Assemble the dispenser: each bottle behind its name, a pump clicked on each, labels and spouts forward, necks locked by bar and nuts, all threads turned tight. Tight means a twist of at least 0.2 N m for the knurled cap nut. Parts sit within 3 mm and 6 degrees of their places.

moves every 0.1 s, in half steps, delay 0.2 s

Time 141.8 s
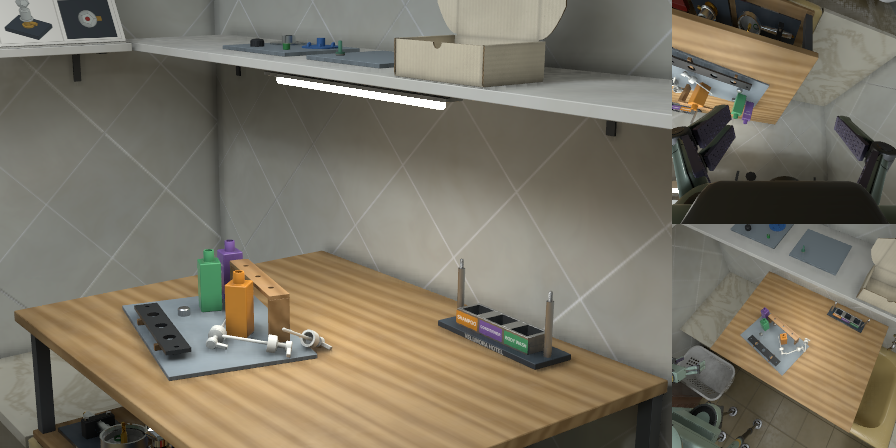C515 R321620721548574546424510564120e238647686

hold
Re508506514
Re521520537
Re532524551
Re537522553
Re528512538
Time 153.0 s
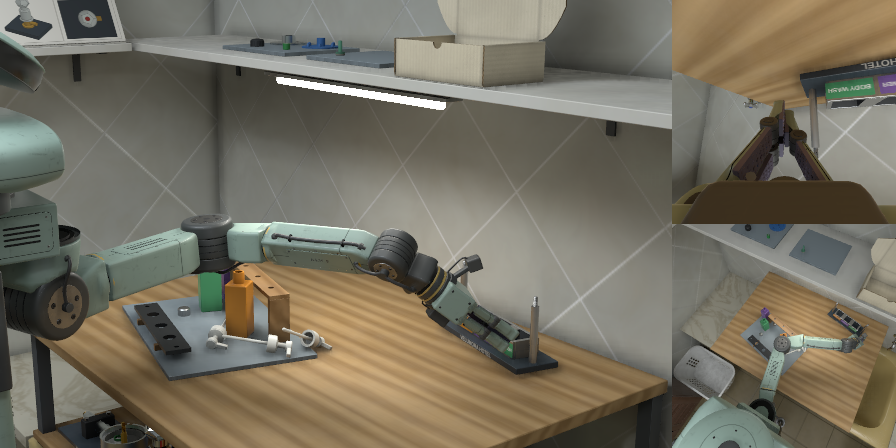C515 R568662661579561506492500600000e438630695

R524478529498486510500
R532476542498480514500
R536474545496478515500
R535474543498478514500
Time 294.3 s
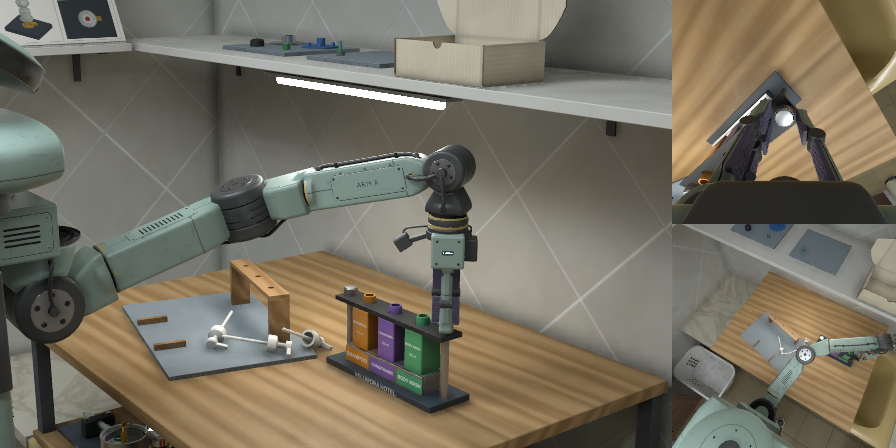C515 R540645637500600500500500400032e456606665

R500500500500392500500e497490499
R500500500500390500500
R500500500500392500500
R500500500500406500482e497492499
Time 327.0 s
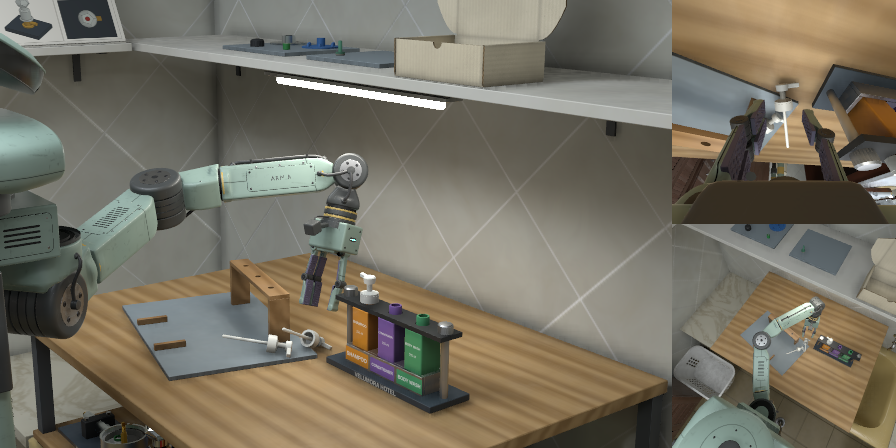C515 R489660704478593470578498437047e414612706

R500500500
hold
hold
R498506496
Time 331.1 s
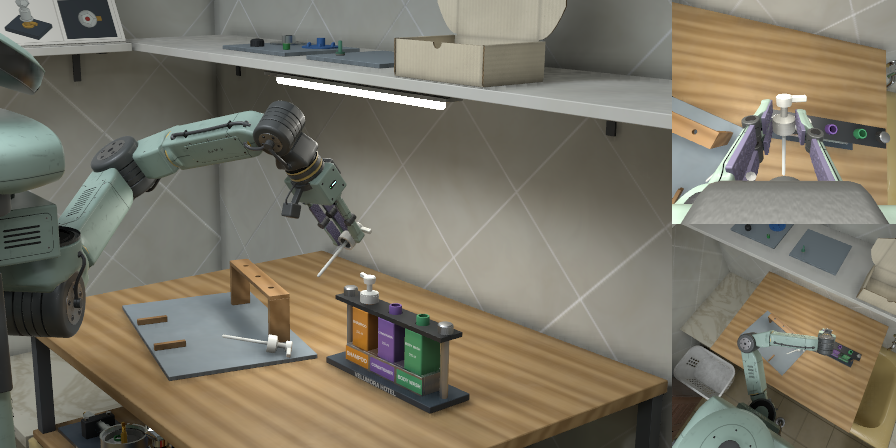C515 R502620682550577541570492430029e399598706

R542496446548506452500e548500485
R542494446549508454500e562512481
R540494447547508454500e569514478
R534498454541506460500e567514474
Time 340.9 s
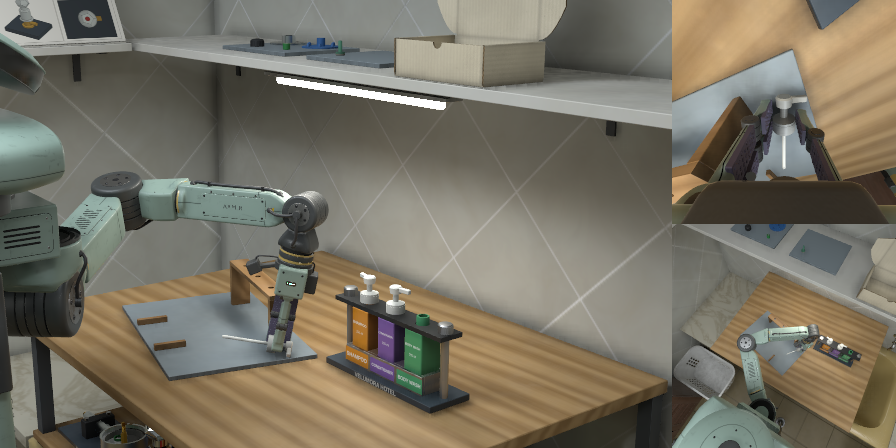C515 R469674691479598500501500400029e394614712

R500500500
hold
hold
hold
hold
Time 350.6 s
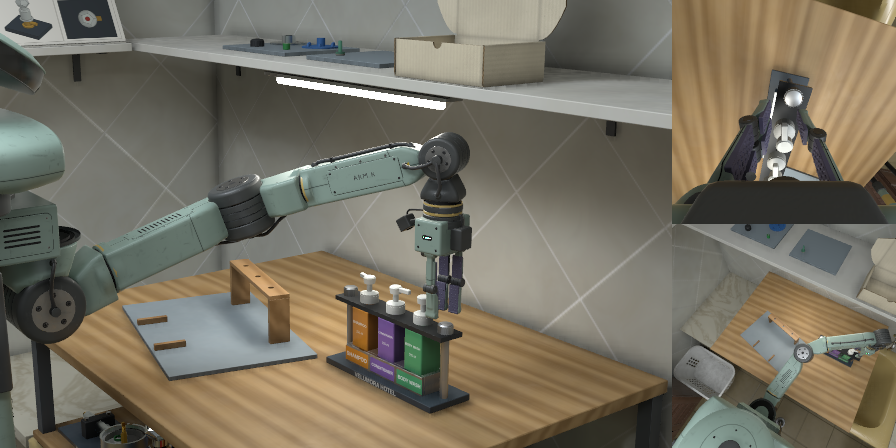C515 R537641644500600500435500424033e455607668

R480500518
R485500511e487492515
Re494494505
hold
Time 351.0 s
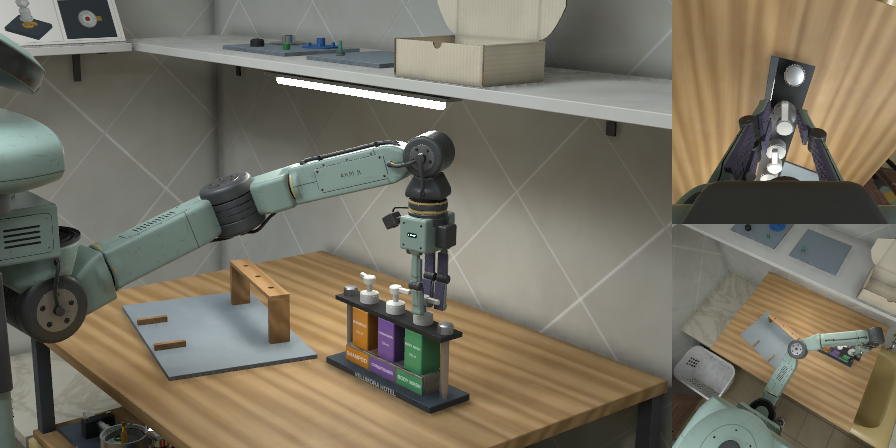C515 R532642648500600500435500424033e451607675

R500500500500500500475
hold
hold
hold
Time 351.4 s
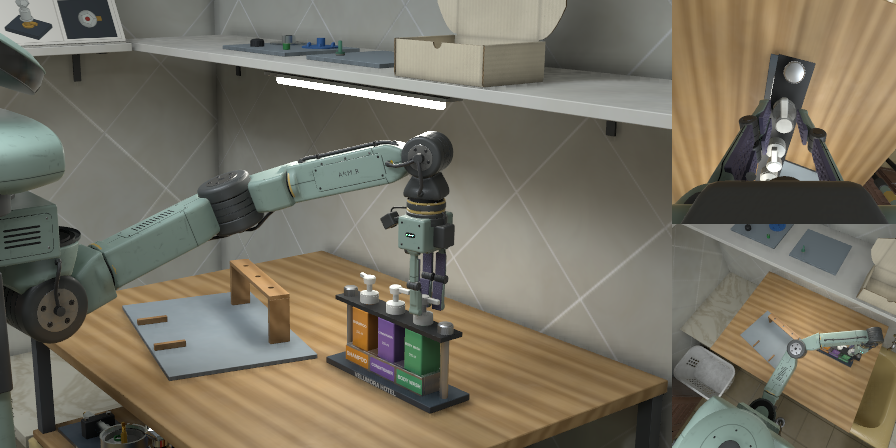C515 R532642648500600500435500424031e450606676

hold
hold
hold
hold
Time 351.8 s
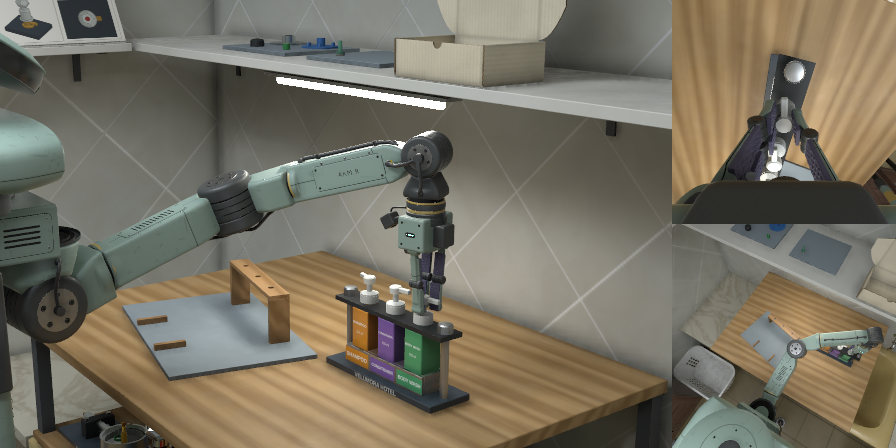C515 R532642648500600500435500424019e450606676

hold
hold
R500500500500538500500
R500500500500576500500
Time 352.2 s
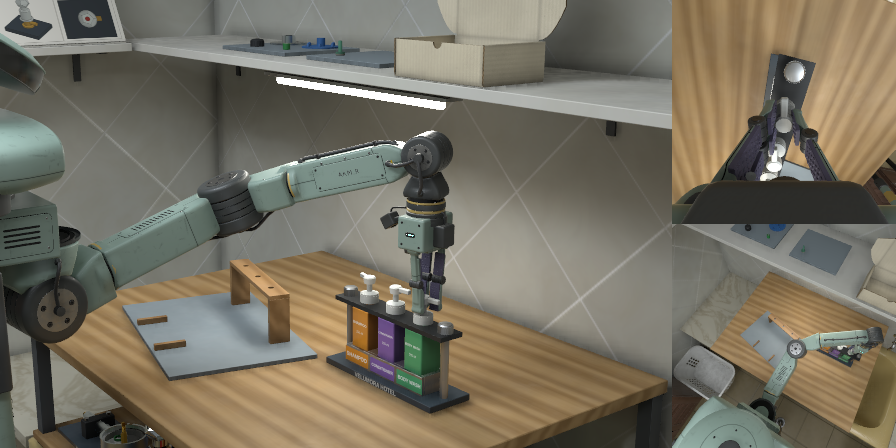C515 R532642648500600500435500424018e450606676

R502500499500590500500e502504499
R500500500500588500500
R500500500500592500500
R500502500498592501500e502504499
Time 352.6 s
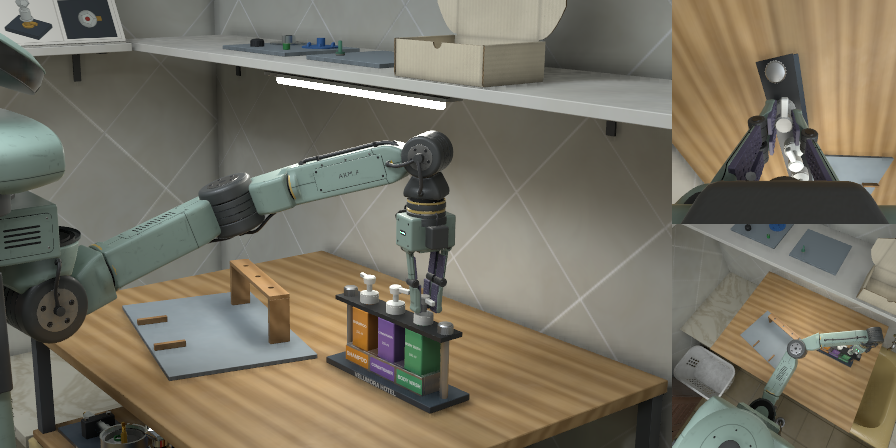C515 R532642648500600500406500465018e450608676

R500500500500590500500
R500500500500592500500
R500500500500590500500e502502499
R500500500500586500500
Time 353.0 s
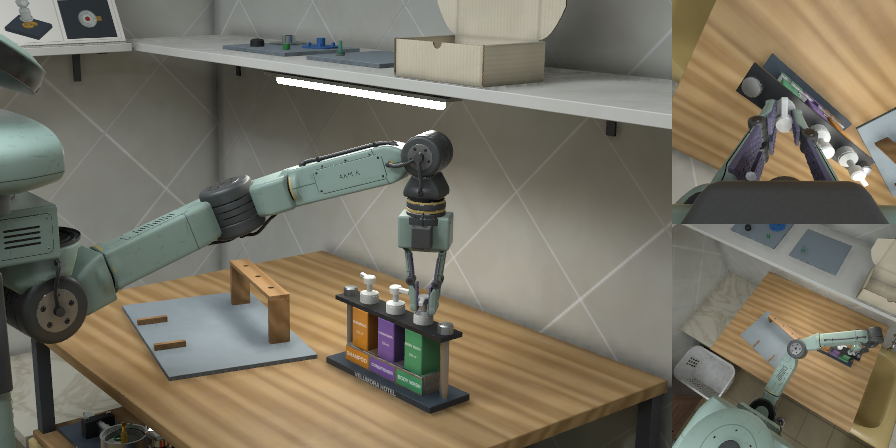C515 R532641648500600500405500532018e451609676

R500500500500566500500
R500500500500542500500
R500500500500520500500
hold
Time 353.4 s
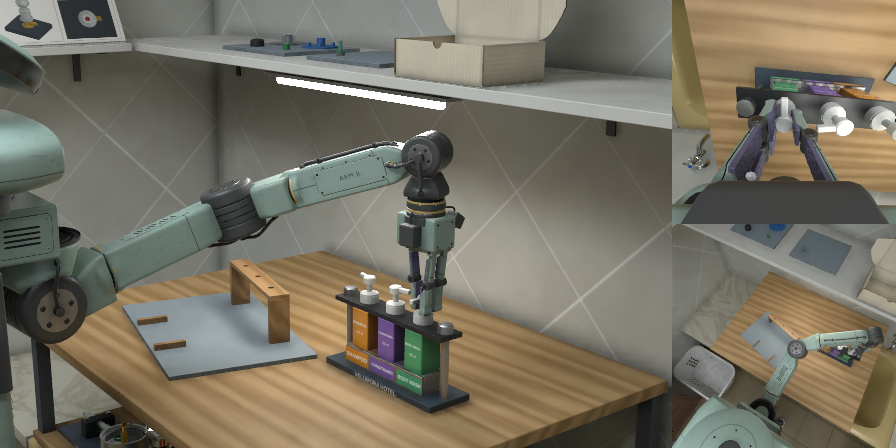C515 R532642648500600500435500576018e451610676

hold
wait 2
R500506500e496492502
R500512500e495492504
R500516500e496498506
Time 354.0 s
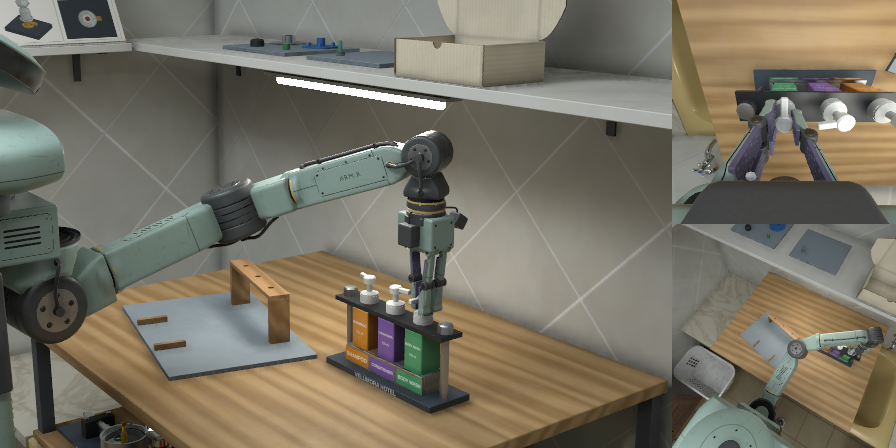C515 R532642648500600500440500580018e451610676

R500522500e495496504
R501528502
R503532501
R503532501
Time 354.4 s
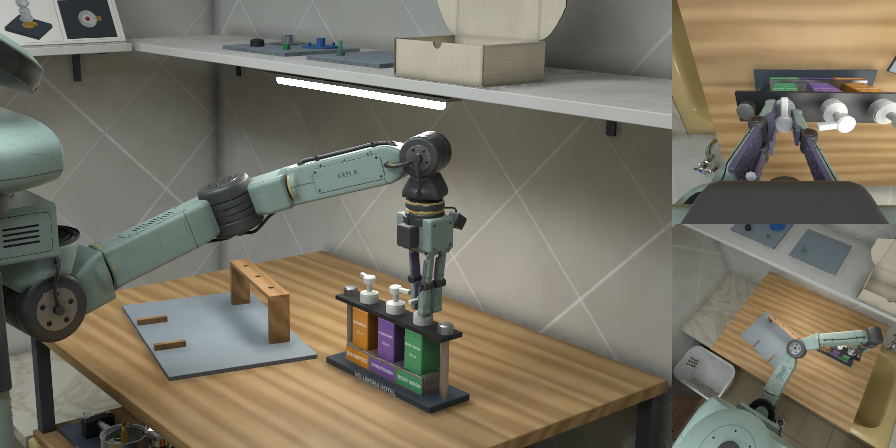C515 R532642648501600500439500580018e450607676

R502530499
R502522499
R502514499
R502506499
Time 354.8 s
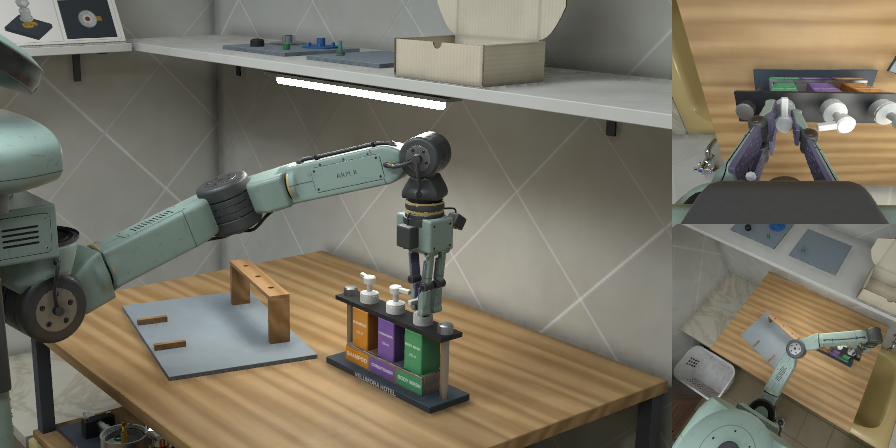C515 R532642648501600500439500580018e450607676

R502498499
R500496500
R500496500
hold
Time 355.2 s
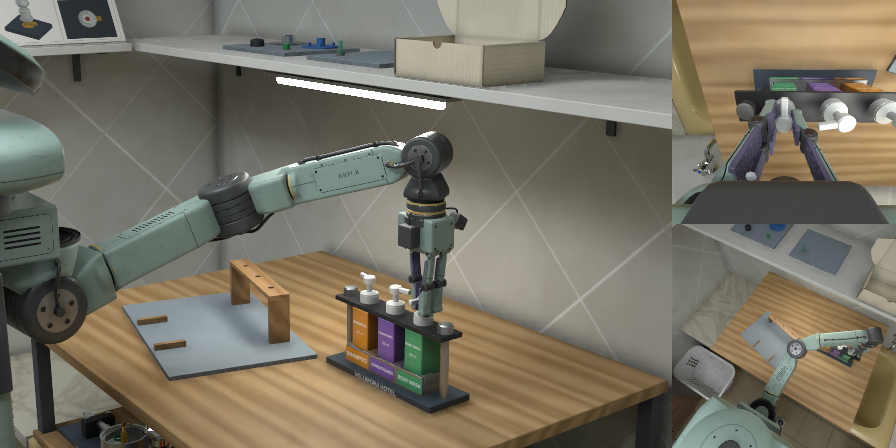C515 R532642648500600500439500580018e450607676

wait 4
R500494500
hold
hold
R499494498500500500515
hold
hold
hold
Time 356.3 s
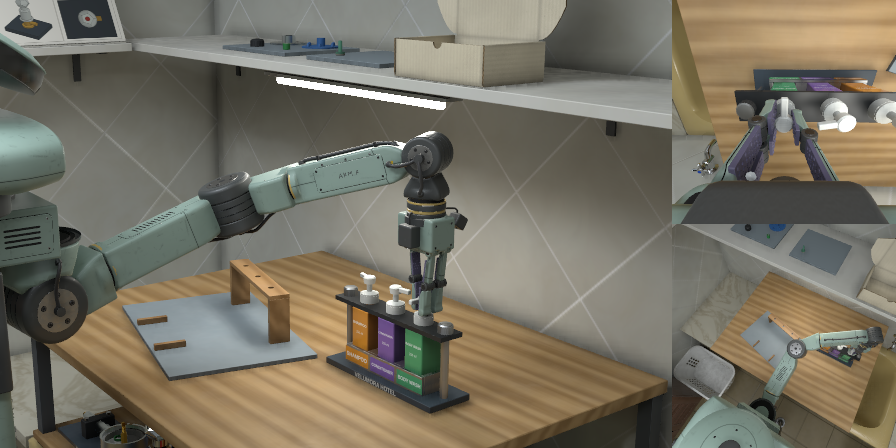C515 R532642648500600500439500579018e450607676

R501502502
hold
R495500498
R487500491
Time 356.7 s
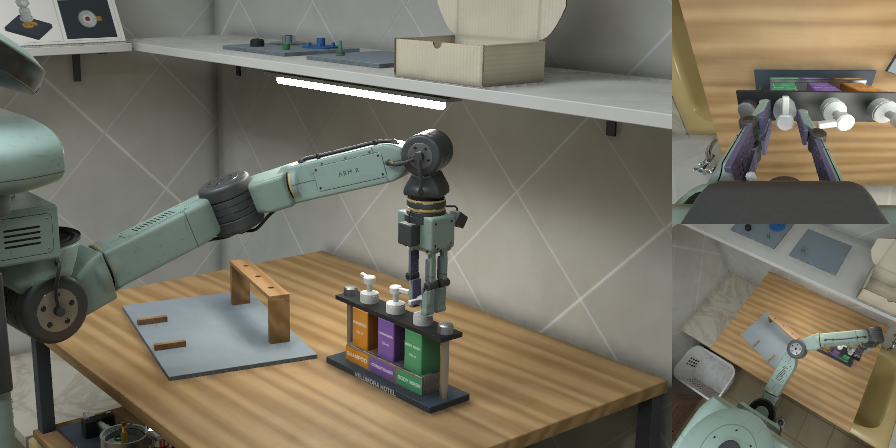C515 R532641648500600500439500580033e450607676

R477500482
R463498471500498500500
R455498463500488500500e479492522
R453498460501470502500e480486518
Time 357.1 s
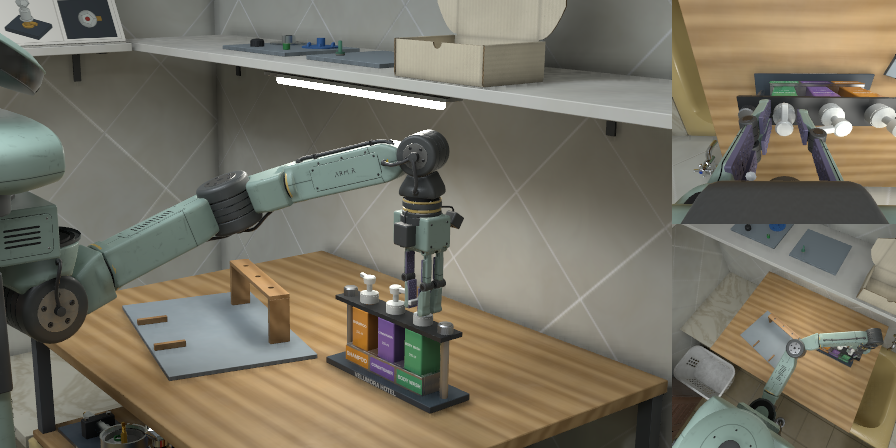C515 R529641646500600500439500580033e449607677

R461498463501450502500e483488512
R466500465498430501500e488488508
R471500465498418501500e488484503
R474500466500414500500e491480500
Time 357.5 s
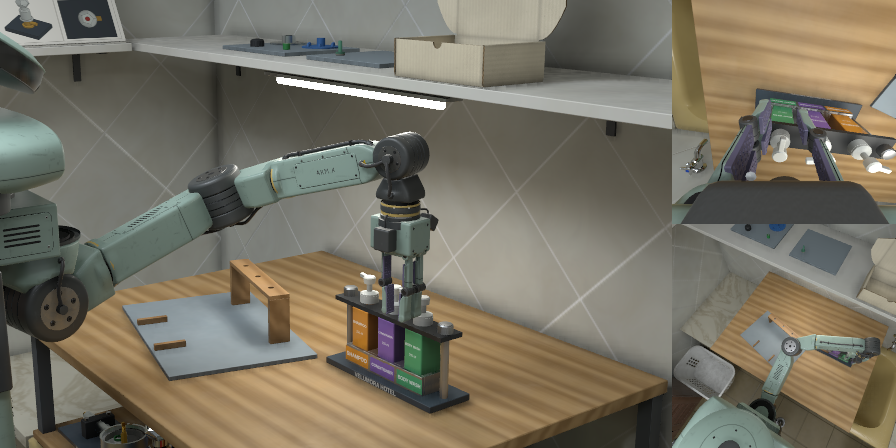C515 R520640638500600501424500565033e445605681

R472500467501412502500e490478498
R473500470498410501500e487476499
R475498478498410501500e485474500
R479498488500412500500e482476504
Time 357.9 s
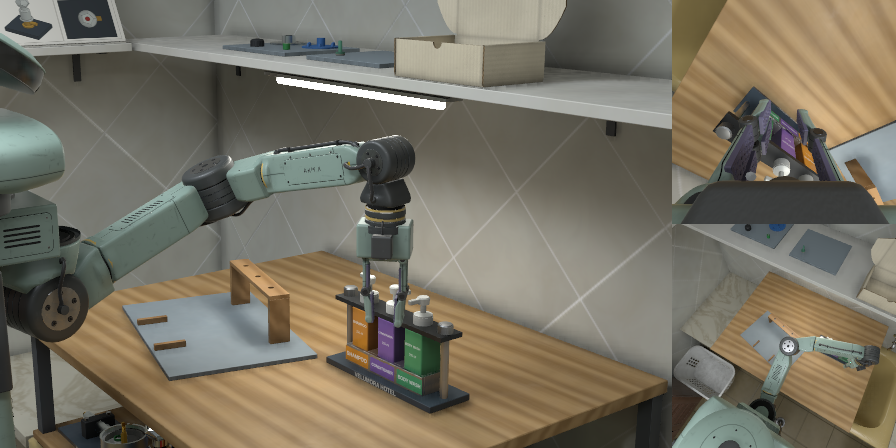C515 R514641631500600501400500509033e443601682

R480500496500412500500e489496509
R483502506500412500500e489504514
R485500520498412501500e481494515
R487500530498412501500e478494519
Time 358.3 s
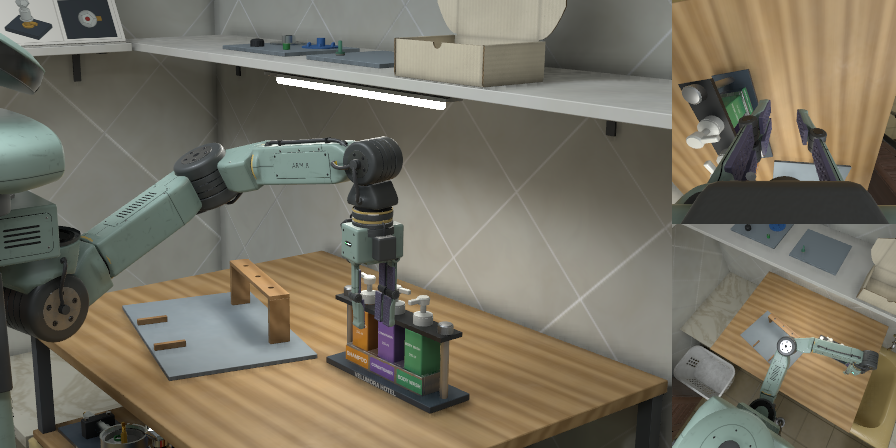C515 R509640628500600500415500447033e439597683

R488500536500410500500e481506522
R489500540501412502500e478500519
R490500542501412502500e475496518
R491500544500412500500e479506521
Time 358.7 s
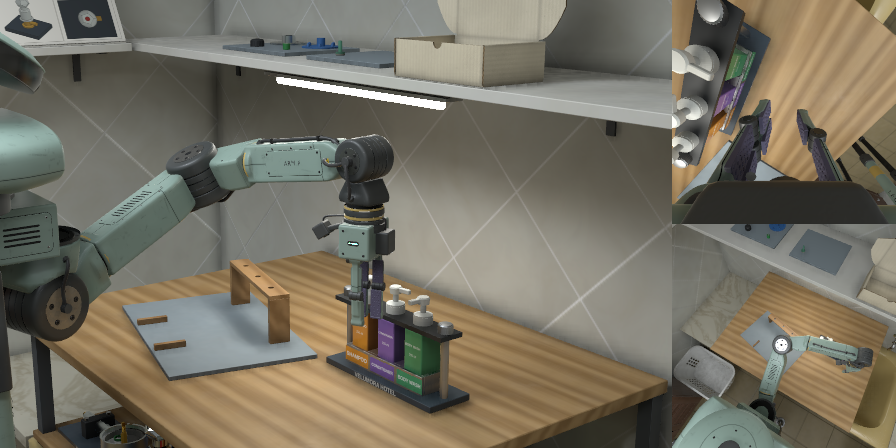C515 R506640633500600500466500406033e435597687

R491500544500412500500
R493500543500412500500
R495500542500412500500e481504517
R497500543500412500500e485506516
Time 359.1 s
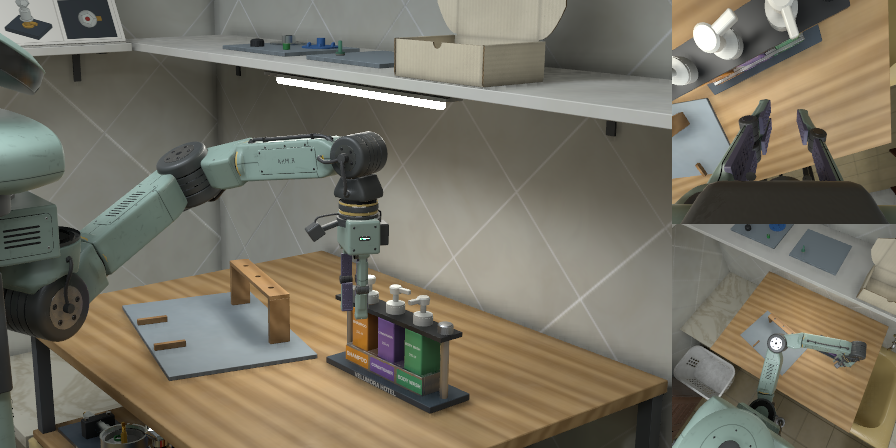C515 R504641642500600500529500404033e430597691

R502502543500412500500e482494508
R507500541503412501500e489498505
R509498540503414501500e498508505
R514500540500412500500e497502503
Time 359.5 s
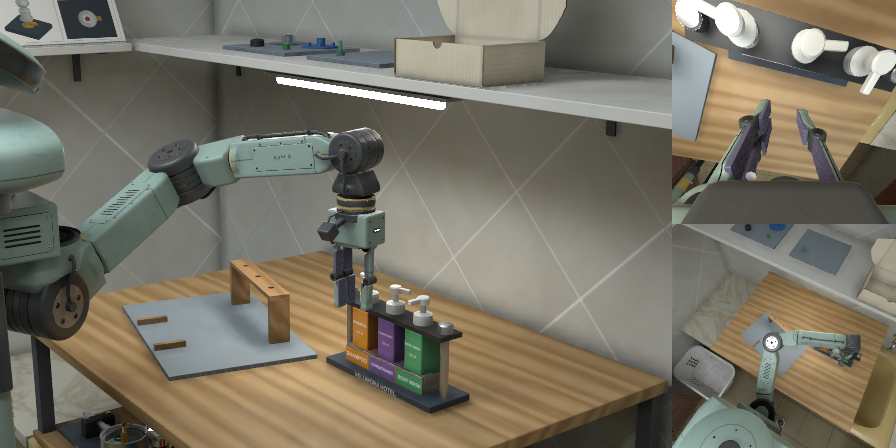C515 R504641652500600499582500442033e426596694

R516502541500412500500e495490498
R518500540500414500500
R519500537502414499500e506506499
R519500533502418499500e509510500
